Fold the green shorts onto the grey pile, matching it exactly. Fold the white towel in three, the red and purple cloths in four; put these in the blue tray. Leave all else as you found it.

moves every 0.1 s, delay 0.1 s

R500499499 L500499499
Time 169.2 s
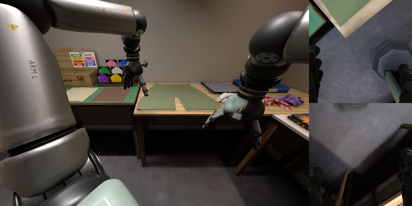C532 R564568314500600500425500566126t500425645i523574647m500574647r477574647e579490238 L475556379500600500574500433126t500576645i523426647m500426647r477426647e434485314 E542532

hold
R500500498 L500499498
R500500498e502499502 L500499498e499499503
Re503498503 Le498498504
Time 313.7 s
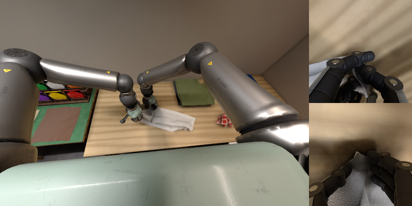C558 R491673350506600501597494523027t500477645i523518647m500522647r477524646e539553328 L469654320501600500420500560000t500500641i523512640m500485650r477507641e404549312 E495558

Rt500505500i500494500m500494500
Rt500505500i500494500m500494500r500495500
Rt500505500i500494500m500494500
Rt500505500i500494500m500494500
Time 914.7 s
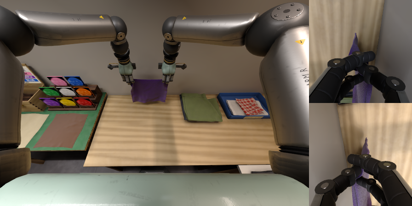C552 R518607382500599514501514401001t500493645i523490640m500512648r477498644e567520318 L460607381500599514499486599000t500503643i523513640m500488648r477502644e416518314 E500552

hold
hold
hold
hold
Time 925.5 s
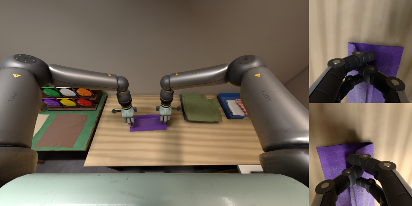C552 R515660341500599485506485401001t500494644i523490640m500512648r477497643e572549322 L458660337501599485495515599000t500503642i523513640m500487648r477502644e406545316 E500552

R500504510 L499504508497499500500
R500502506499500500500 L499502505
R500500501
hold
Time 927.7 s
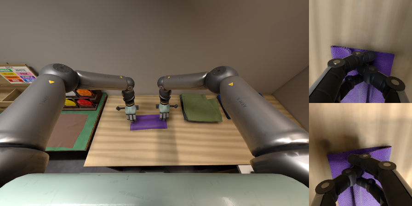C552 R515672350500597474506475403001t500494644i523490640m500512648r477497643e558559323 L458672347500597474494526596000t500503642i523513640m500487648r477502644e420556320 E500552

hold
hold
hold
Rt500520488i500504502m500482493r500497498 Lt500485490i500496501m500517492r500505497
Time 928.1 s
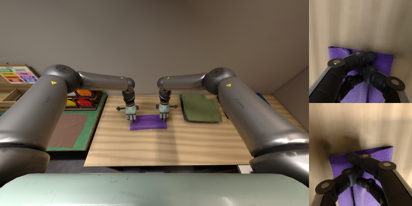C552 R515672350500597474506474404001t500494644i523490640m500512648r477497643e558560323 L458672347500597474494526597000t500503642i523513640m500487648r477502644e420556320 E500552

Rt500502496i500518506m500497497r500513502 L499500499t500503498i500480505m500502496r500489501
Rt500479500i500531506m500514498r500527503 Lt500524503i500461507m500486499r500477503
Rt500472501i500534505m500515499r500532503 Lt500530503i500459505m500481499r500471503
Rt500469501m500520499r500527501 Lt500531503m500480500r500473502
Rt500481501i500518501m500513500 Lt500518501m500489500r500481500
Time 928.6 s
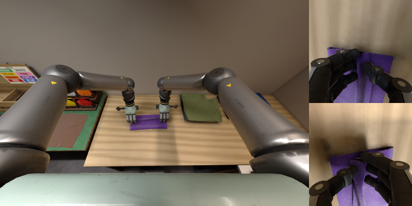C552 R516672350500597474505474404029t500477645i523520646m500524647r477522647e558560323 L457673347500597474494526596030t500522645i523477647m500474647r477480647e419556320 E500552

Rt500492500i500510500m500507500r500507500 Lr500490500
Rm500502500 Lt500503500r500496500
Rt500501500 Li500499500
R501499499
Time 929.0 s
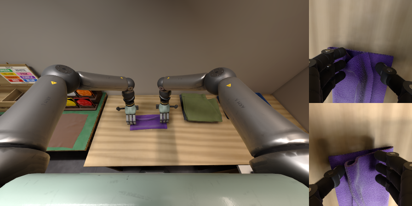C552 R516672350500597474505474404050t500465645i523533647m500533647r477533646e558560323 L458673347500597474494526596050t500535645i523468646m500467647r477467647e419556320 E500552

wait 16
R501499498
hold
hold
hold
R501493499501499500500 L500493499
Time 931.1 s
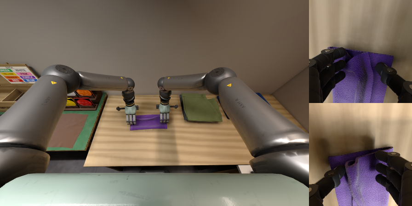C552 R516672350500597474505474404050t500465645i523533647m500533647r477533646e559560323 L458673347500597474494526596050t500535645i523467646m500467647r477467647e419556320 E500552

R501487500 L499486500502500499500
R501484500502500500500 L499483500
R501484499503500500500 L498483500502500500500
R501484500 L499484500502500500500
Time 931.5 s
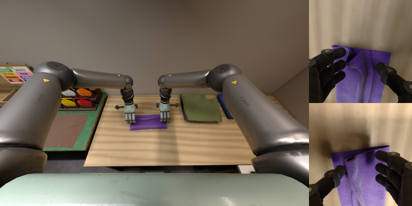C552 R516666350500597478506478403050t500465645i523533647m500533647r477533646e562555323 L457667347500597477494523597050t500535645i523467646m500467647r477467647e416552320 E500552

R502485500502501500500 L499484500503500500500
R503486498503505500500 L494485499504499499500
R504487494504510500500 L489486497504500497500
R504488492504513500500 L486486495504500496500
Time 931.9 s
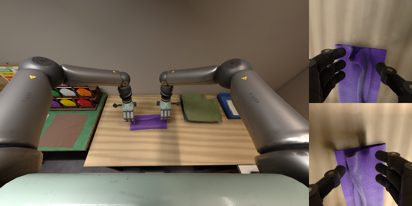C552 R517661350499598482499482402050t500465645i523533647m500533647r477533646e568551323 L454660347502598482494518598050t500535645i523467646m500467647r477467647e408547317 E500552

R504488493504513500500 L486486495505500497500
R504488493504513500500e517493497 L486485496505500497500
R504488493504513500500 L486486496504500497500e479488488
R505488493504513500500 L486486496504500497500
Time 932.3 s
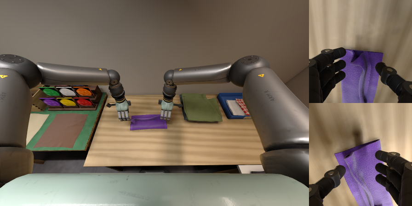C552 R519655347496599489479488403050t500465645i523533647m500533647r477533646e577548321 L448654346507599489495512599050t500535645i523467646m500467647r477467647e397542311 E500552

R505487493504512501500 L487485496505500497500
R504488492504512501500 L487486495505500497500
R504488493504513500500 L486486496504500497500
R504488493504513500500 L486487496504500497500
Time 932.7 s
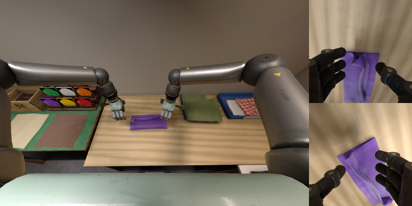C552 R520650345494600496461494408050t500465645i523533647m500533647r477533646e585546319 L442648345512599496495505600050t500535645i523467646m500467647r477467647e387539304 E500552

R504489493503512500500 L487487496504500497500
R502493495502507500500 L493492497
L498496498501500500500
L501499499
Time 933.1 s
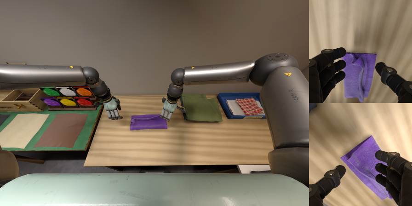C552 R521647344493600500451497413050t500465645i523533647m500533647r477533646e588545318 L439645344514599500495501600050t500535645i523467646m500467647r477467647e381537299 E500552

hold
R500500499500499500500 L502500499501500500500
R495501499503495499500 L508502497504500501500
R489504499507490498500 L514505497507500503500
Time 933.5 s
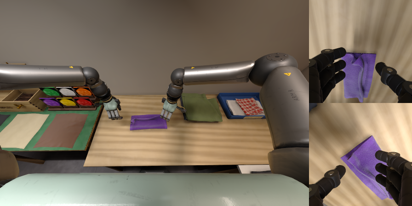C552 R520648344494600501454498411050t500465645i523533647m500533647r477533646e587545318 L440645344514599502495498600050t500535645i523467646m500467647r477467647e381538299 E500552

R486505500509488497500 L517507497508499504500
R485505500509488496500 L518507497509499504500
R486505500509488497500 L518507497509499503500
R486505500509488497500 L518507497508499503500
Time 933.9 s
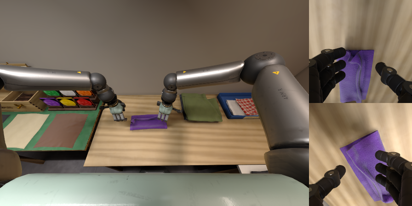C552 R514650344498599514471512405050t500465645i523533647m500533647r477533646e580545321 L447649343508599515495486599050t500535645i523467646m500467647r477467647e385539303 E500552

R486505500509487497500 L518507497508499503500
R486505500509487497500 L519507497509499504500
R487505499509488497500 L518507497509499504500e523503516
R486505499509488497500e479501504 L518507498509499504500
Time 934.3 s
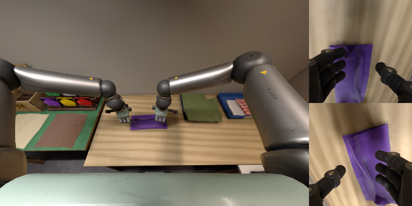C552 R508653345498596526490526404050t500465645i523533647m500533647r477533646e572546322 L455652343502596527494473596050t500535645i523467646m500467647r477467647e393541309 E500552

R486505500509488497500e479499503 L518507497509500503500
R487506500509489497500e482503502 L517507497508500503500
R492509499506493498500e488507501 L510510497
R498511499 L504513498502499501500
